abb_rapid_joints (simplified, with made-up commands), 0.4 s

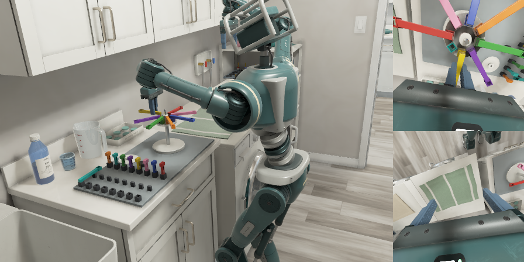R joints 164 53 -126 91 -49 116 -146, 346 -331 419, 0 0 -100, 0 100 0, 110. L joints 116 23 -112 82 115 -83 58, 513 103 183, 1 0 -100, -8 100 0, 11. Torso joints 420. Base. Camera -471 1254 680, 51 -77 -37, -85 -53 -6
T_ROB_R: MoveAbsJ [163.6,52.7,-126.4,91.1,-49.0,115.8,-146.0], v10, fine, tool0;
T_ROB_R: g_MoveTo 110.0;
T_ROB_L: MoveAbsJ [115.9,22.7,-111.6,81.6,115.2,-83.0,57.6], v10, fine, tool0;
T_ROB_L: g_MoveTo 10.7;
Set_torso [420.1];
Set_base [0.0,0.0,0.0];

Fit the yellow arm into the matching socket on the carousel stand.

T_ROB_R: MoveAbsJ [163.6,52.7,-126.5,91.2,-49.0,115.8,-146.0], v10, fine, tool0;
T_ROB_L: MoveAbsJ [115.7,22.6,-113.1,82.2,115.3,-81.3,57.5], v30, fine, tool0;
T_ROB_L: g_MoveTo 0.0;
Set_base [-0.1,0.1,0.0];
